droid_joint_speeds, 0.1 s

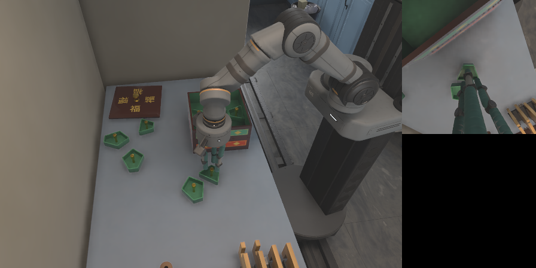R joints -51 57 43 93 -13 51 73, 566 84 66, 0 0 -100, -100 5 0, 28. Torso joints 743. Base. Camera 792 654 856, -22 -65 -73, -95 31 0

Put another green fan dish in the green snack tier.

[0.00, 0.00, 0.10, -0.02, 0.02, -0.09, 0.03, 0.78, -0.001, 0.000, 0.000, 0.00]
